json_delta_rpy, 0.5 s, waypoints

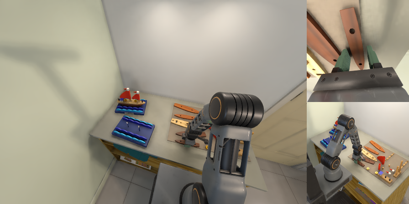R 382 41 828, 0 0 -100, -100 -7 0, 46. Base. Camera 18 189 1555, 67 19 -71, 27 -96 0

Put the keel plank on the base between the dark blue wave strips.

{"arm": {"position": {"x": 0.0, "y": 0.0, "z": -4.0}, "rotation": {"roll": 0.0, "pitch": -0.1, "yaw": 0.0}, "grip": 0.06}}
